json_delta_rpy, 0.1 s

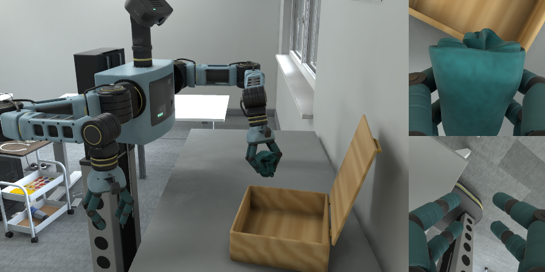R 170 -467 141, 0 0 -100, -70 -71 0, 33, tips 19 -25 131, 19 25 131, -19 24 131, -19 -24 131. L 471 -49 132, 22 -23 -95, -88 -47 -9, 21, tips 19 18 131, 19 -19 131, -19 -19 130, -19 18 131. Base. Camera 651 -1210 639, -29 90 -32, 95 30 -1

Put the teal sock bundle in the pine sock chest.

{"left": {"position": {"x": 8.9, "y": -21.2, "z": 0.3}, "rotation": {"roll": 0.0, "pitch": -0.8, "yaw": -3.3}, "grip": 0.16}}
